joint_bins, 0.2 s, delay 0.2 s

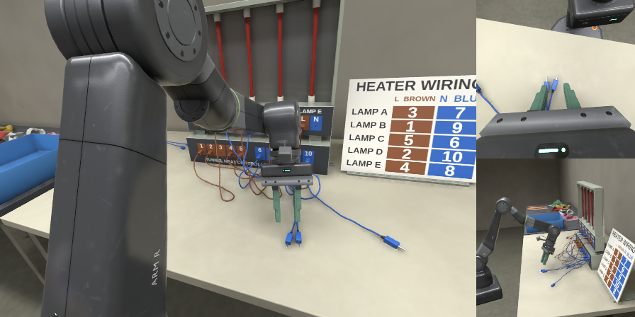R joints 19 38 75 -7 91 164, 455 -237 66, -43 2 -90, 3 100 0, 32. Torso joints 322. Base. Camera 45 -176 430, 89 8 -45, 5 -99 -9

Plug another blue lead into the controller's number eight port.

128 131 132 130 122 133 136 128 128 128 128
